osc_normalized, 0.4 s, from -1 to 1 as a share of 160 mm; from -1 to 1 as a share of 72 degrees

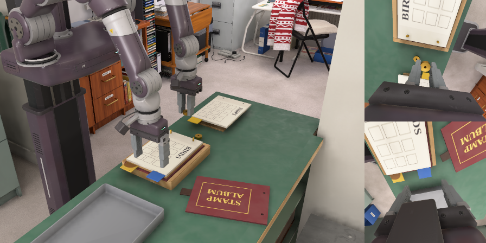R 487 -198 122, 1 0 -100, 100 0 1, 81. L 420 87 121, 1 0 -100, -100 0 -1, 24. Base. Camera 1049 -892 747, -48 72 -50, 84 55 -1

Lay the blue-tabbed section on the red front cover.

[-0.001, 0.021, -0.075, 0.000, 0.000, 0.000, -0.38, 0.000, 0.000, 0.000, 0.000, 0.000, 0.000, 1.00, 0.000, 0.000, 0.000]
